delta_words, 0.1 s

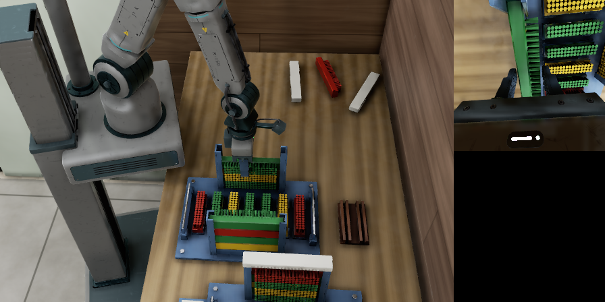R 3 1016 847, 3 100 -1, -8 0 -100, 43. Base. Camera 1928, -3 75 66, 100 4 0

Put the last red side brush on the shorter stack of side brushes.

R up 15 B500500500
